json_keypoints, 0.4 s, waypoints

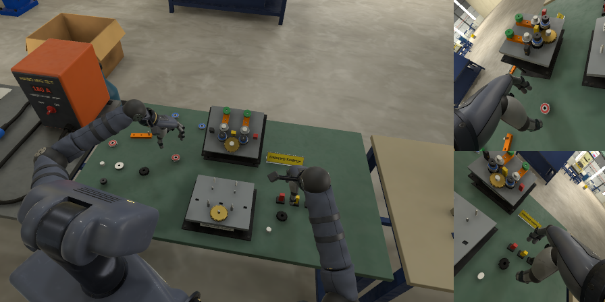R 581 -183 175, 0 0 -100, 90 44 0, 73, tips 15 2 124, 24 88 125, 6 92 125, -10 40 66, -22 39 60. L 563 312 133, 0 0 -100, -94 34 0, 70, tips 15 -4 125, 24 -89 125, 6 -90 125, -10 -40 66, -21 -39 60. Base. Camera 8 -259 938, 58 33 -74, 53 -85 4
{"right": {"points": [581.4, -182.9, 295.1, 539.3, -203.8, 175.2, 622.8, -162.5, 174.9], "thumb": [15.1, 1.8, 124.4], "index": [23.9, 88.2, 125.3], "middle": [5.8, 91.8, 125.3], "ring": [-9.9, 39.9, 66.4], "little": [-21.5, 39.2, 60.3]}, "left": {"points": [563.3, 312.2, 252.7, 521.0, 327.2, 132.7, 605.6, 296.2, 132.8], "thumb": [15.3, -4.2, 124.6], "index": [24.0, -88.8, 125.5], "middle": [6.2, -89.7, 125.4], "ring": [-9.9, -40.1, 66.1], "little": [-21.4, -38.7, 59.8]}, "base": [0.0, 0.0, 0.000]}

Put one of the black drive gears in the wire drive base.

{"right": {"points": [581.2, -182.8, 202.7, 545.8, -190.0, 82.9, 615.1, -175.8, 82.5], "thumb": [15.1, 14.5, 124.4], "index": [23.9, 78.8, 125.5], "middle": [5.8, 78.6, 125.4], "ring": [-10.0, 39.9, 66.4], "little": [-21.5, 38.7, 60.6]}, "left": {"points": [563.3, 311.9, 252.8, 520.9, 327.0, 132.7, 605.6, 296.0, 132.9], "thumb": [15.3, -4.3, 124.6], "index": [24.0, -89.0, 125.5], "middle": [6.2, -89.5, 125.3], "ring": [-10.0, -40.1, 65.7], "little": [-21.2, -38.7, 59.8]}}
